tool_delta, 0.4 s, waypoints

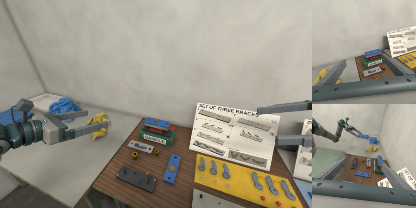R 339 228 287, -88 35 31, 32 -2 95, 128. L -253 297 403, 53 33 78, 83 -2 -56, 128. Base. Camera 639, 0 49 87, 100 0 0

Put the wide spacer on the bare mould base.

R501499500500500500500 L500500499500500500500 B521573467
